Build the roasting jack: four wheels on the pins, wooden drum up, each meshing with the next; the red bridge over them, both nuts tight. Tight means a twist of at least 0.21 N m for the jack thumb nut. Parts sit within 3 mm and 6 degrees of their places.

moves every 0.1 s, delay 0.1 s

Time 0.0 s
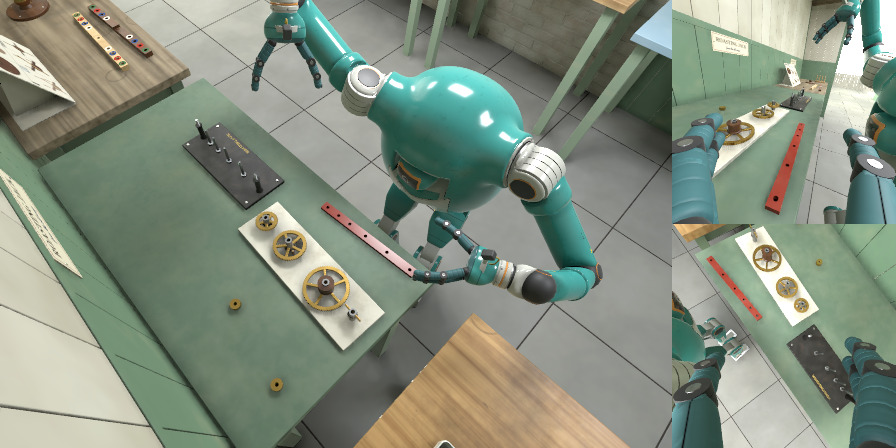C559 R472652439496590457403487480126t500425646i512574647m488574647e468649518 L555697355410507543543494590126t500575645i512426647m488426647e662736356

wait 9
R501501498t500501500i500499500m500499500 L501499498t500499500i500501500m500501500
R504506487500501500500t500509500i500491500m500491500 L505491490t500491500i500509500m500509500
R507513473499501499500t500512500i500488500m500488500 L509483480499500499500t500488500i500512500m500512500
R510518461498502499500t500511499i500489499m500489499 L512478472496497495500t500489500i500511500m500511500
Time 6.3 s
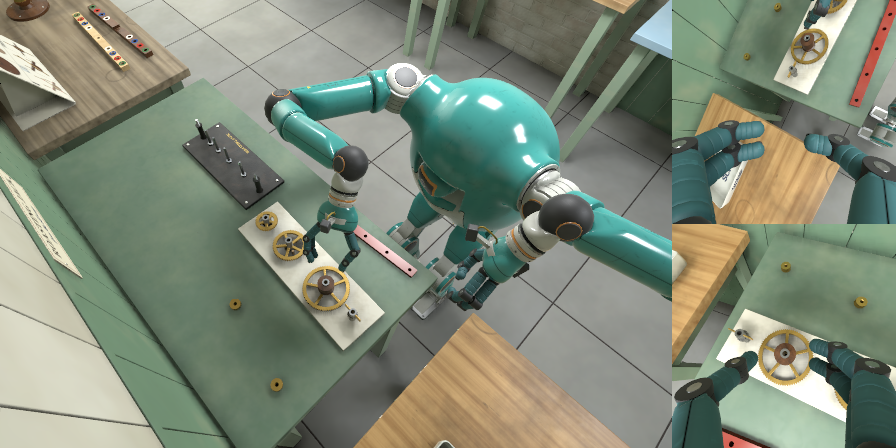C559 R496700348479582447407500537056t500463645i512535647m488535647e467671438 L558673321450585485536536586038t500528630i512473630m488473630e655647307

L500503490499497499500e502497502
L501503489499497499500e503497503
L502503488499496499500e504497503
L502502487498495500500e505498503
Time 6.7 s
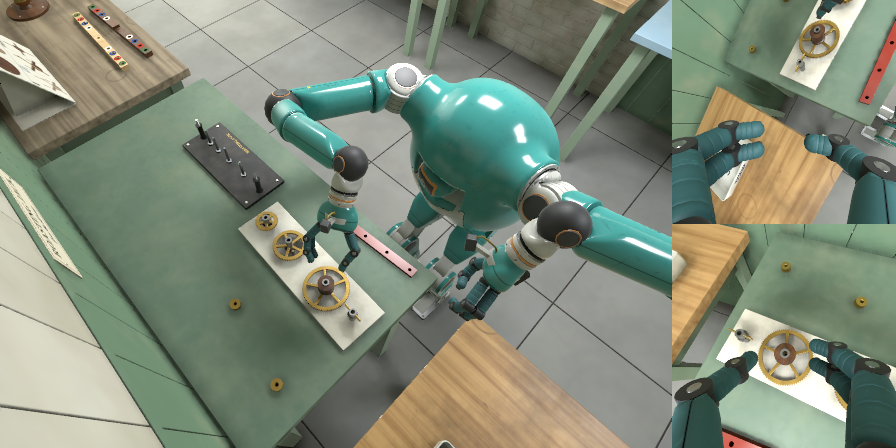C559 R496700348479582447407500537056t500463645i512535647m488535647e467671438 L558675316452586481532537587038t500528630i512473630m488473630e656646309

L503503486499495500500e505498504
L504503486499496500500e506499504
L505502486499495500500e507499504
L506503486500495500500e507500504
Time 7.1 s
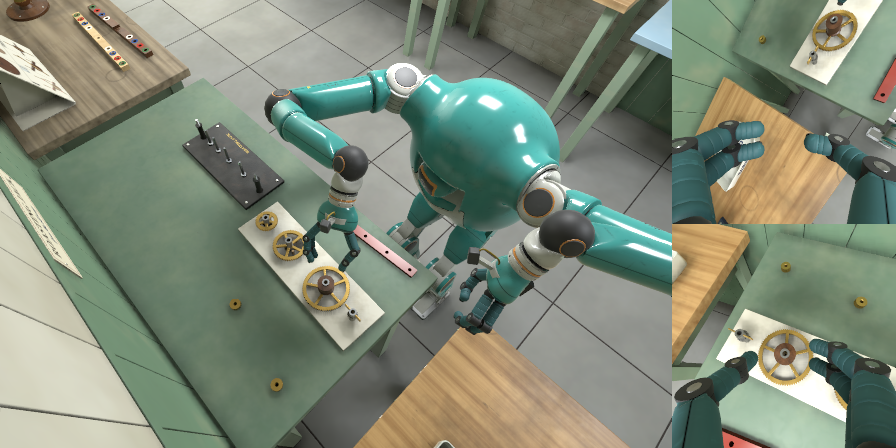C559 R496700348479582447407500537056t500463645i512535647m488535647e467671438 L560676309453585477525538589038t500528630i512473630m488473630e659645311

L506503487500495500500e507502503
L505503487500496501500e507502503
L506504488501496501500e507503503
L506503489501496501500e506503502
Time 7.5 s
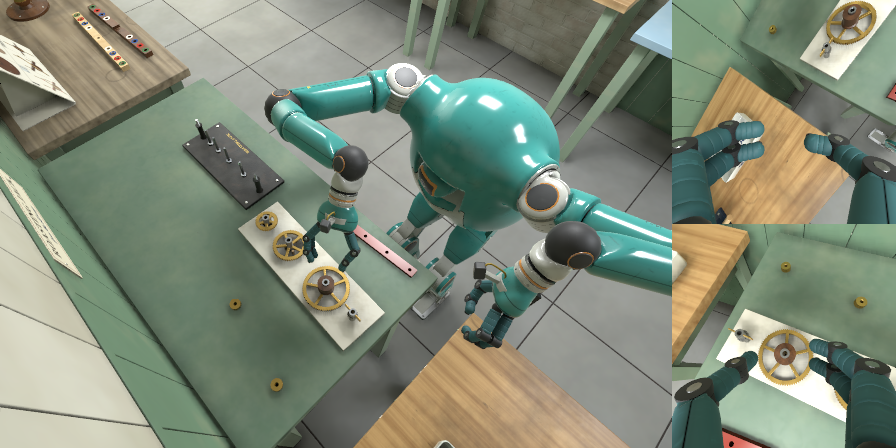C559 R496700348479582447407500537056t500463645i512535647m488535647e467671438 L563677304454585474519538591038t500528630i512473630m488473630e662646312

L505504491501496501500e505504501
L505504492501497501500e505504502
L504504493501498500500e504504501
L504502494501498501500e503504501
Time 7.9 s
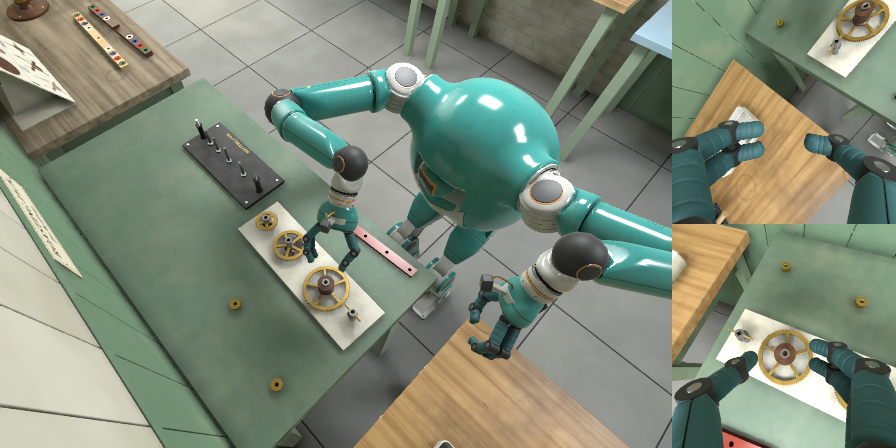C559 R496700348479582447407500537056t500463645i512535647m488535647e467671438 L565679300454585474515536592038t500528630i512473630m488473630e664647313

L503502495501498501500e503503501
L502502497e502502501
L501502498501499500500e501502500
hold
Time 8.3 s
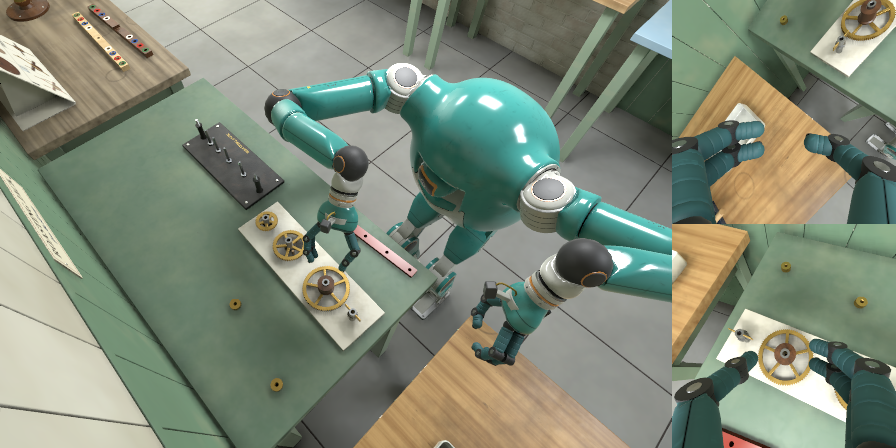C559 R496700348479582447407500537056t500463645i512535647m488535647e467672438 L566680299454585474512535593038t500528630i512473630m488473630e665649313

L500500499
hold
hold
R500502500
R500512498
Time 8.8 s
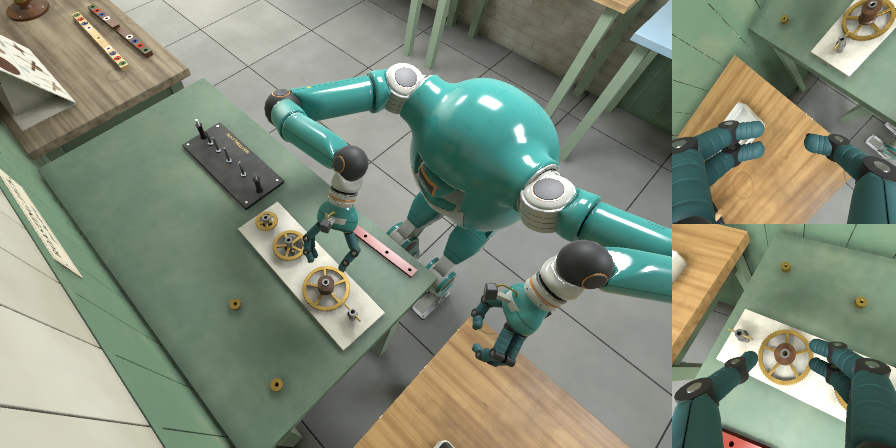C559 R496700348479582447407500537056t500463645i512535647m488535647e467672438 L566680298454585474512535593038t500528630i512473630m488473630e665649313

R499524497500501500500
R499532496
R499534496
R498534496
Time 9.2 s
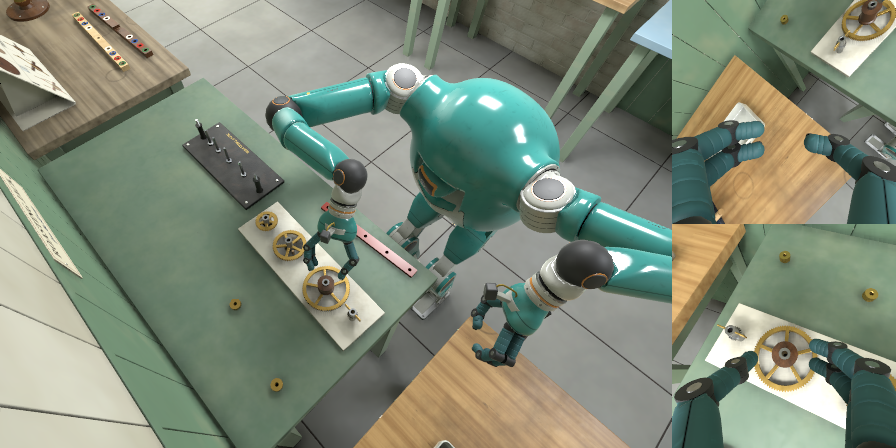C559 R496712346478582447407500538056t500463645i512535647m488535647e467679438 L566680298454585474512535593038t500528630i512473630m488473630e665649313

R498532495
R498526496
R499519497
R500510498
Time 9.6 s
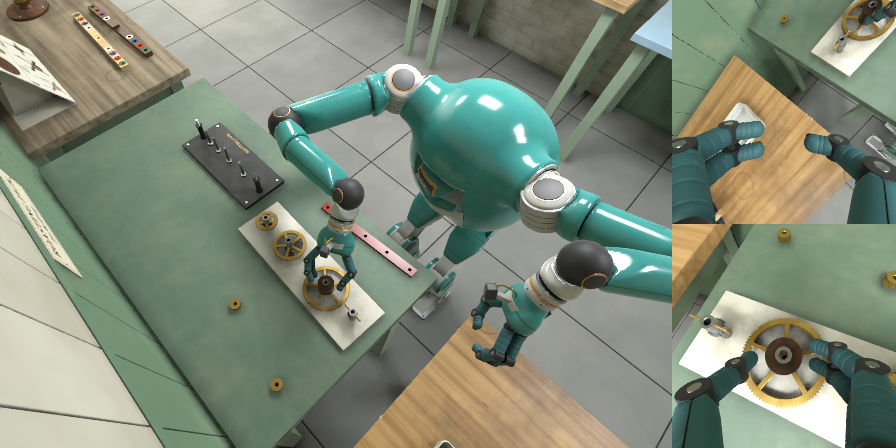C559 R495723344478582447407500537056t500463645i512535647m488535647e467684438 L566680298454585474512535593038t500528630i512473630m488473630e665649313

hold
R500500500
hold
Rt500504500i500496500m500496500
R500500500500501500500t500505500i500495500m500495500
Rt500505500i500495500m500495500
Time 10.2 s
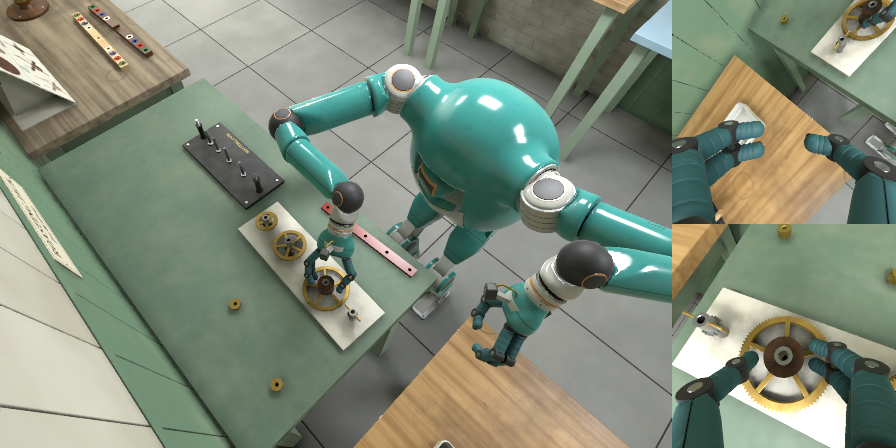C559 R495724344478582447407500538051t500465646i512533647m488533647e467686437 L566680298454585474512535593038t500528630i512473630m488473630e665649313

Rt500505500i500495500m500495500
Rt500505500i500495500m500495500
Rt500505500i500495500m500495500
Rt500505500i500495500m500495500
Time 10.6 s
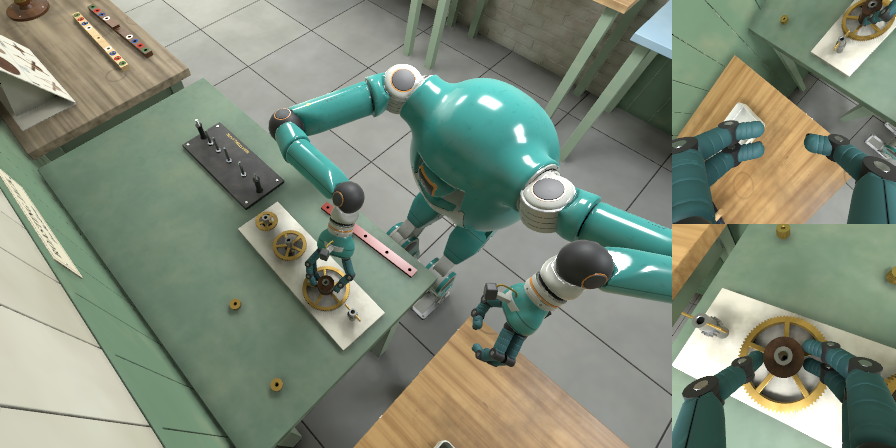C559 R495724344478582447408500538040t500470646i512528647m488528647e467686437 L566680298454585474512535593038t500528630i512473630m488473630e665649313

Rt500505500i500495500m500495500
Rt500501500i500495500m500495500
Rt500499500i500498500m500500499
Rt500506498i500497499m500496499
Rt500512497i500494498m500493498
Rt500516495i500491497m500490497
Rt500514496
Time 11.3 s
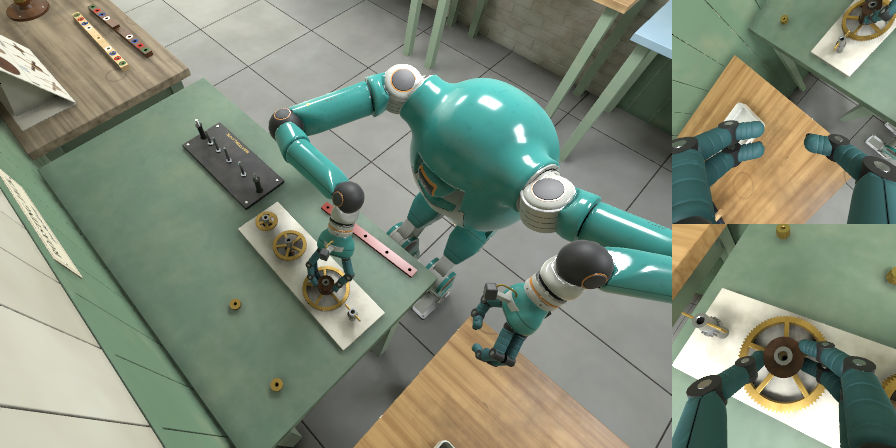C559 R495724344478582447408500538032t500474645i512523647m488524646e467686437 L566680298454585474512535593038t500528630i512473630m488473630e665649313

R500498500i500490497m500489497
R500489500
R500476500
R500461501500502499500
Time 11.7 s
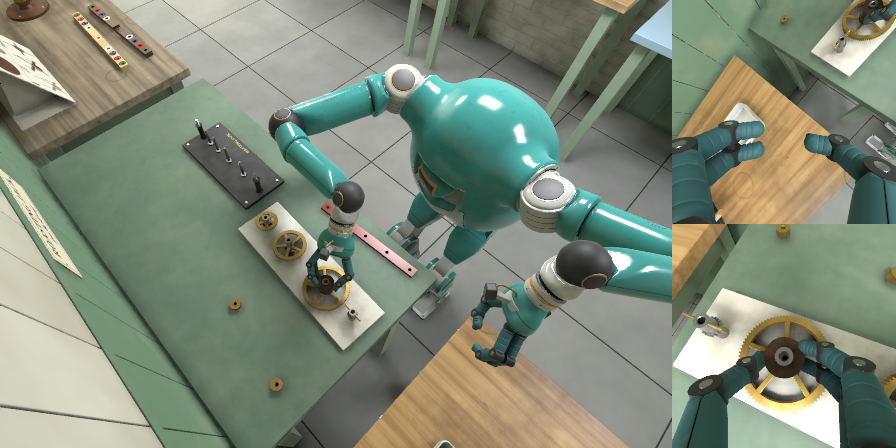C559 R495722344478582447408500538032t500475645i512523646m488524646e467683437 L566680298454585474512535593038t500528630i512473630m488473630e665649313

R498453504501505498500
R490454515502509498500
R482463527503513497500
R476478537503516497500
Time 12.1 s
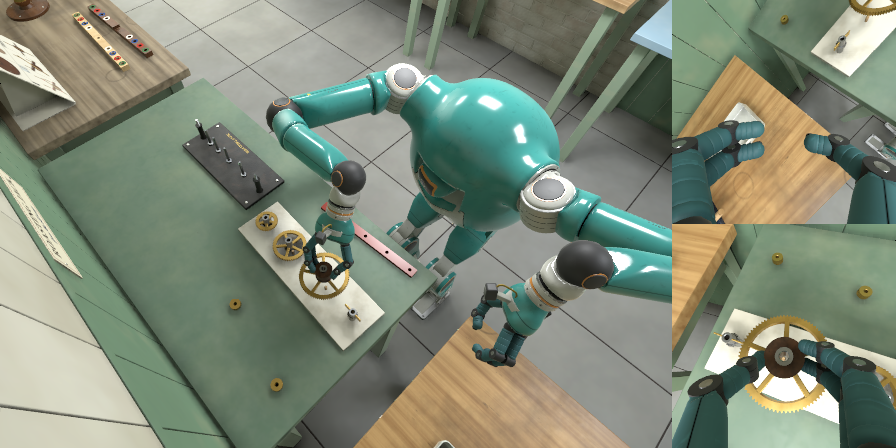C559 R492703348475584451412501547032t500475645i512523646m488524646e466673439 L566680298454585474512535593038t500528630i512473630m488473630e665649313

R472490541504517497500
R472497541504518497500
R474499539503519498500e496491530
R475499538503519498500
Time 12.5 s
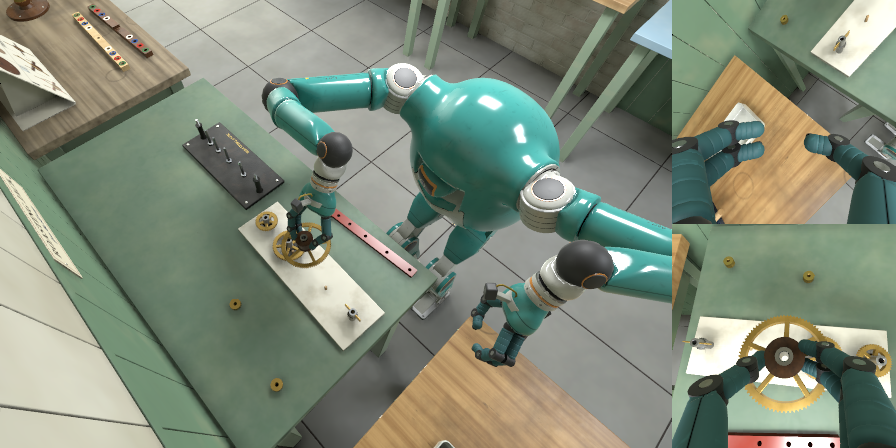C559 R480699366468587463428502569032t500475645i512523646m488524646e464669452 L566680298454585474512535593038t500528630i512473630m488473630e665649313

R476499536503519499500
R477500535502519499500
R477499534502519500500
R477499534502519501500e502487525
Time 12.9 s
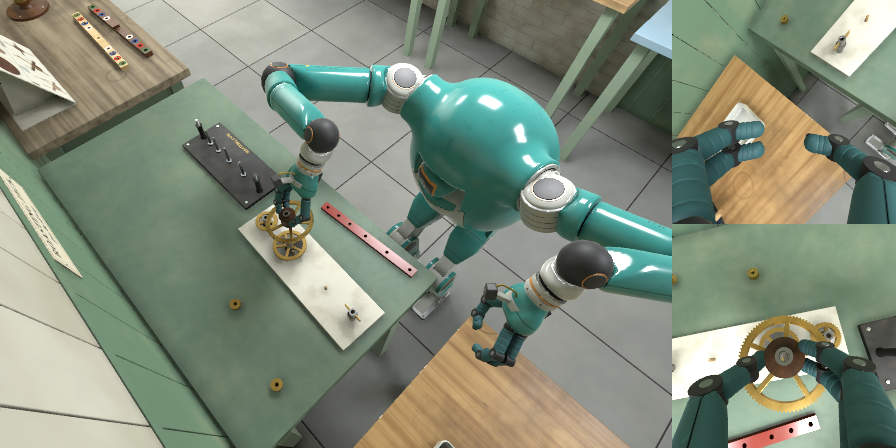C559 R469700382460589476450501587032t500475645i512523646m488524646e463667463 L566680298454585474512535593038t500528630i512473630m488473630e665649313

R477499534502519501500e503486526
R477499535501519501500e503491525
R476500535501519502500e504495523
R475500536501519503500
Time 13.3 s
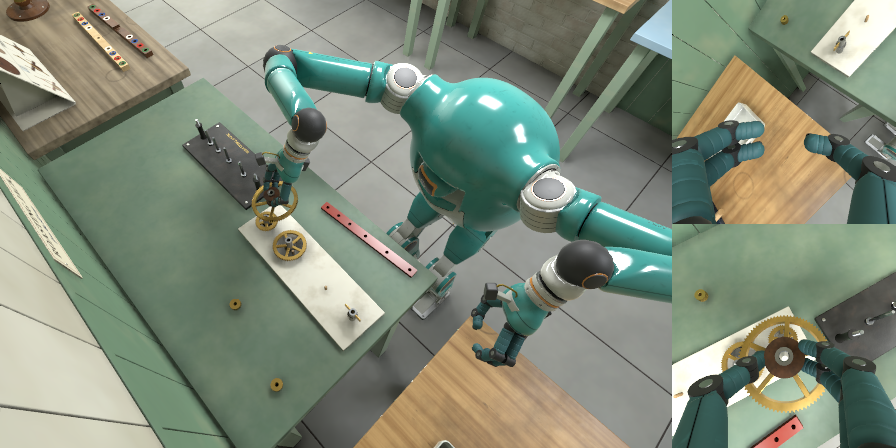C559 R460700395455588488473499596032t500475645i512523646m488524646e464663472 L566680298454585474512535593038t500528630i512473630m488473630e665649313

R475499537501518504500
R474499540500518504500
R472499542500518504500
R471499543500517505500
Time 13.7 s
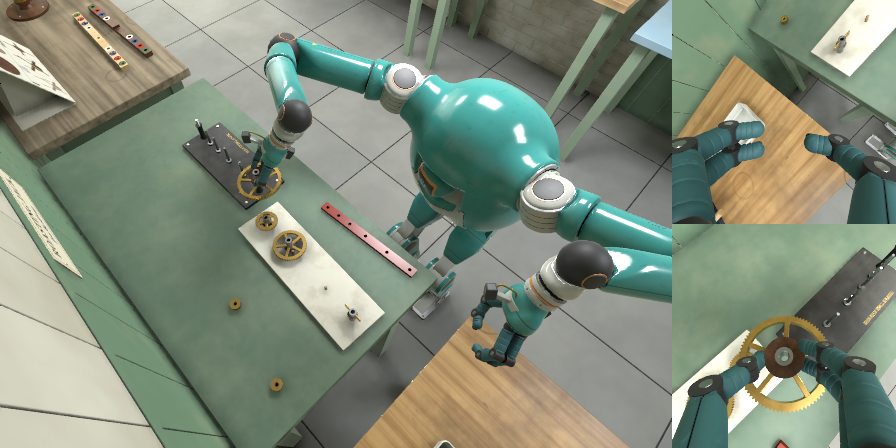C559 R446700414449586503504499600032t500475645i512523646m488524646e467662486 L566680298454585474512535593038t500528630i512473630m488473630e665649313

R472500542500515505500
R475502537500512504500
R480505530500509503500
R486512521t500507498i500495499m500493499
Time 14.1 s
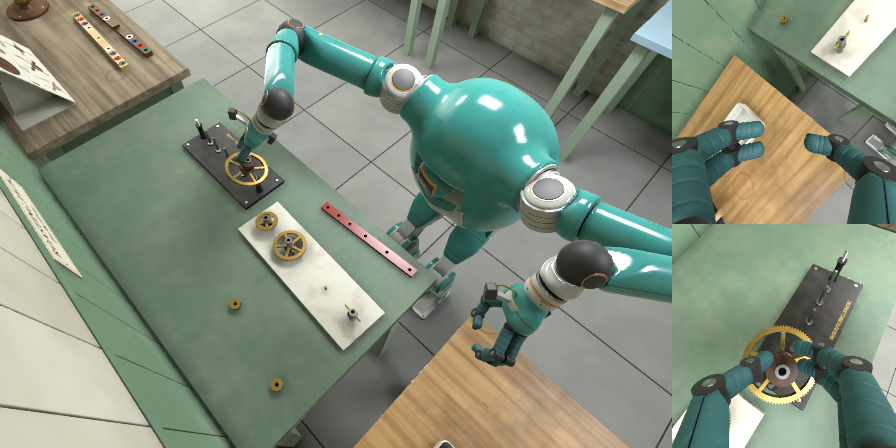C559 R435700429445583513523500597016t500484643i512516644m488518645e471661496 L566680298454585474512535593038t500528630i512473630m488473630e665649313

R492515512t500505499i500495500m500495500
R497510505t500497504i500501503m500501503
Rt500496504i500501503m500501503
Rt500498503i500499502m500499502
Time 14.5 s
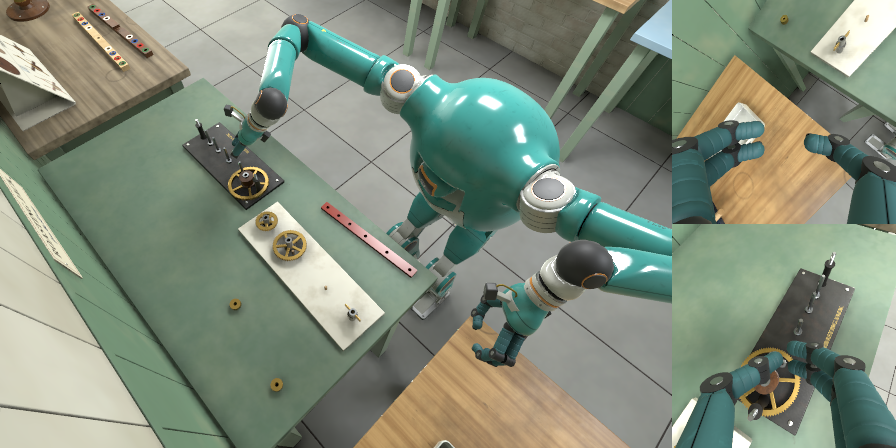C559 R431705435445582515527500596008t500488644i512513645m488513645e473661500 L566680298454585474512535593038t500528630i512473630m488473630e665649313

R500500500t500502501i500496500m500496500
Rt500490501i500510500m500510500
R500499500t500481500i500520500m500520500
Rt500478500i500523500m500523500
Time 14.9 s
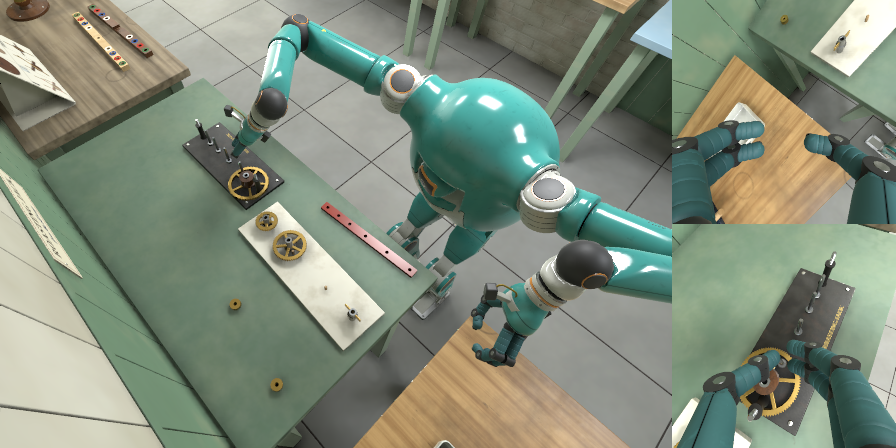C559 R431705435445582515527500596010t500485646i512513646m488513646e473661500 L566680298454585474512535593038t500528630i512473630m488473630e665649313

Ri500516500
hold
Rt500497500
hold
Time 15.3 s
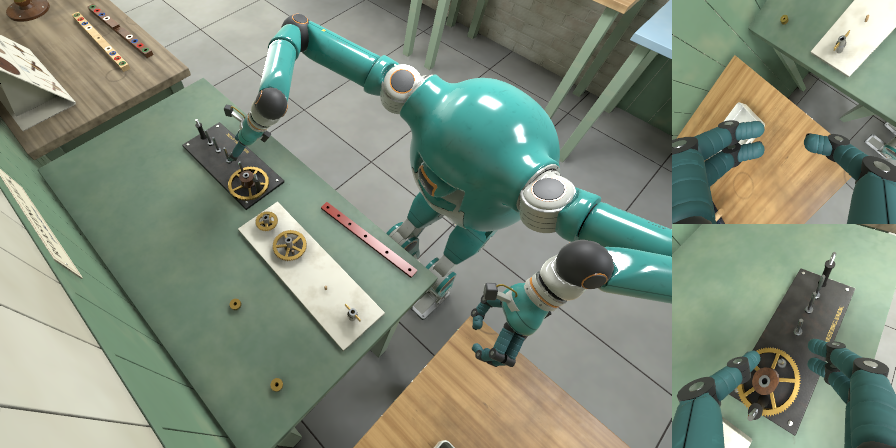C559 R431705435445582515527500596054t500464646i512535647m488535647e473661500 L566680298454585474512535593038t500528630i512473630m488473630e665649313

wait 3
R500499500
hold
R500499500
R500499500
hold
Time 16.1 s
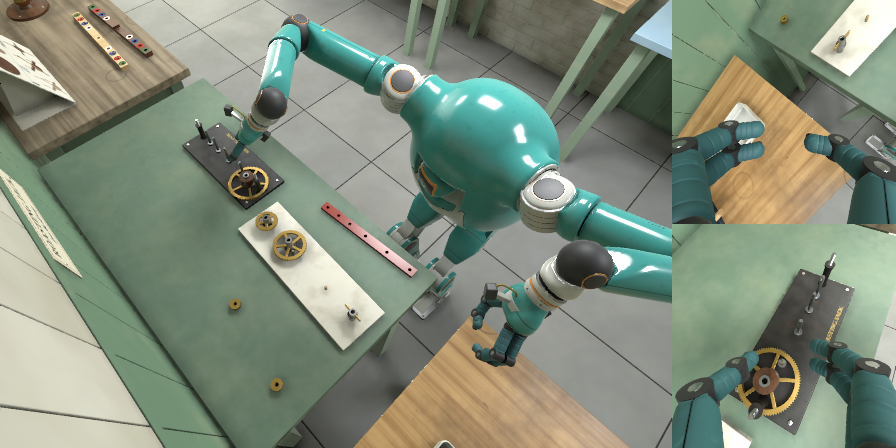C559 R431704435445582515527500596055t500463646i512536647m488536647e473661500 L566680298454585474512535593038t500528630i512473630m488473630e665649313

R500499500
R500499500
R500499500
R500499500
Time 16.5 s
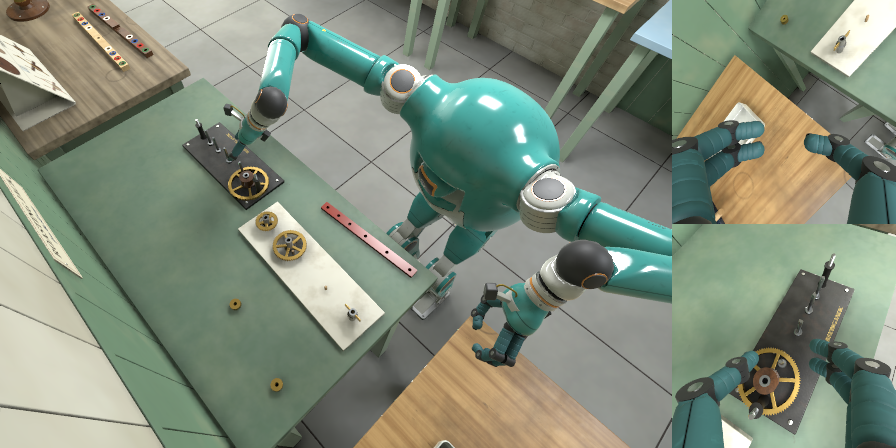C559 R431704435445582515527500596055t500463646i512536647m488536647e473661500 L566680298454585474512535593038t500528630i512473630m488473630e665649313

hold
hold
hold
R504506493
R509512486500501500500
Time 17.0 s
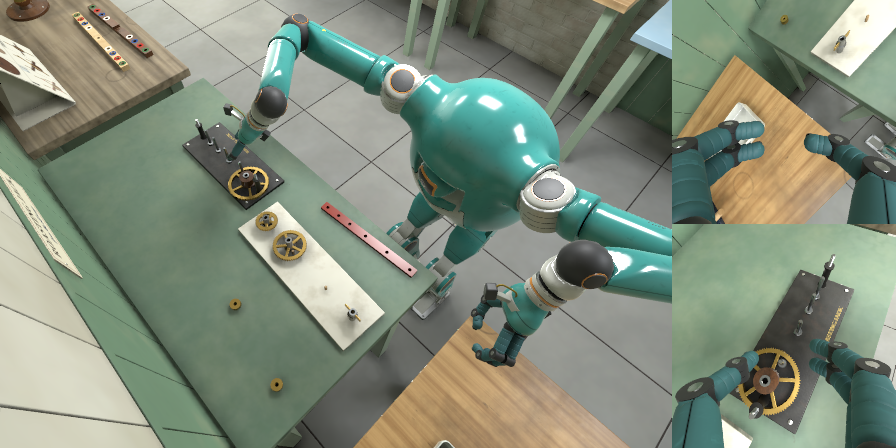C559 R431704435445582515527500596055t500463646i512536647m488536647e473661500 L566680298454585474512535593038t500528630i512473630m488473630e665649313

R511517482
R511518481500501500500
R509521483500501500500
R506523487500501500500
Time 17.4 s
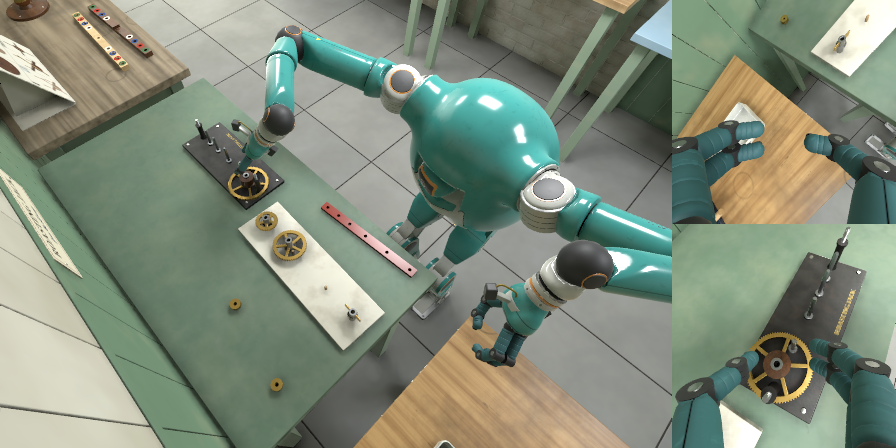C559 R436711427445582516528500596056t500463646i512536647m488536647e469665494 L566680298454585474512535593038t500528630i512473630m488473630e665649313

R502525493
R498524498
R497520501
R497515501
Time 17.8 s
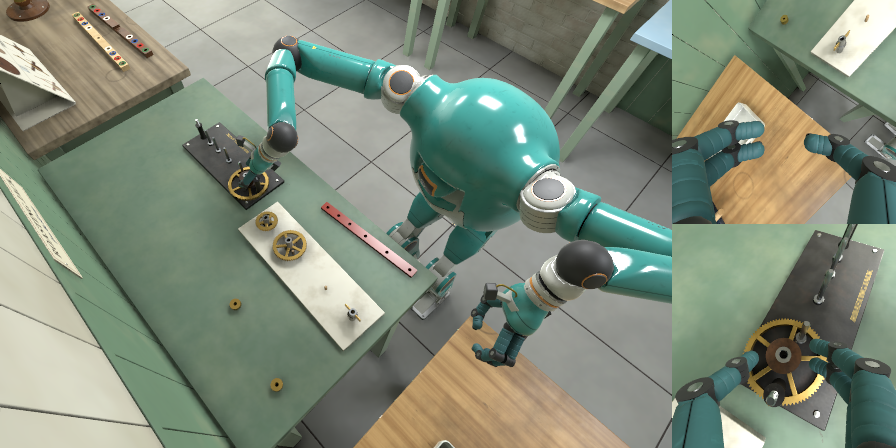C559 R436722425445582517529500596056t500463646i512536647m488536647e467671490 L566680298454585474512535593038t500528630i512473630m488473630e665649313

R498508501
hold
hold
hold
R500499499t500505500i500495500m500495500
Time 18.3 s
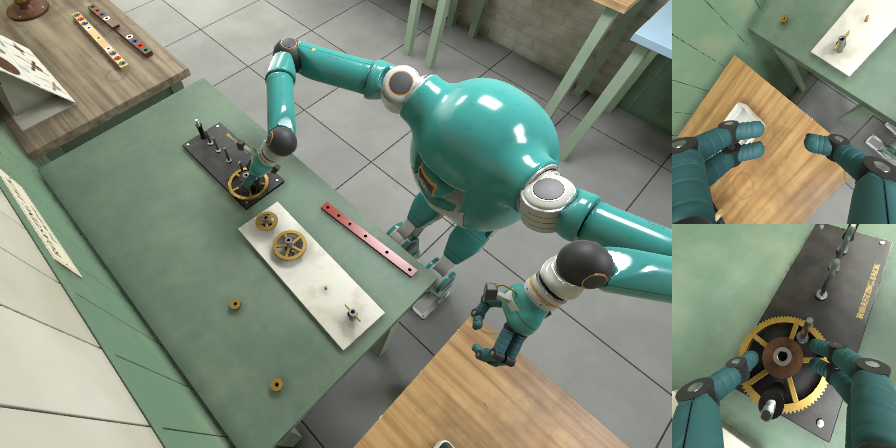C559 R436724425445582516529500596056t500463646i512536647m488536647e467672490 L566680298454585474512535593038t500528630i512473630m488473630e665649313

R500499498
R500500498501500501500t500505500i500495500m500495500
Rt500505500i500495500m500495500
R500500500500500500500t500505500i500495500m500495500
